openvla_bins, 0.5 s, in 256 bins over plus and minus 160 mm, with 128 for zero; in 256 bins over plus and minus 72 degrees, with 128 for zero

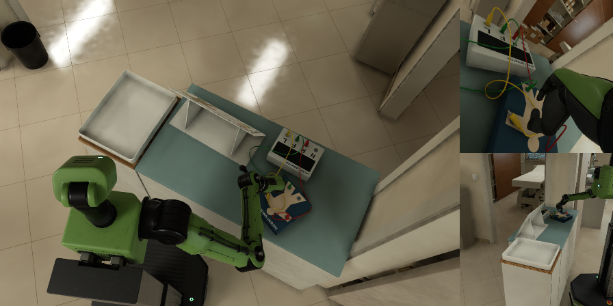R 183 157 1664, 10 51 85, 94 -34 9, 10, tips 17 29 106, 17 65 108, 6 43 74, -10 40 66. Base. Camera 2526, 3 -39 -92

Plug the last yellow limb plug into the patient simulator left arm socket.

119 141 139 150 129 148 26 128 128 128 128 128 128 128 128 128 128 128 128 128 128 128
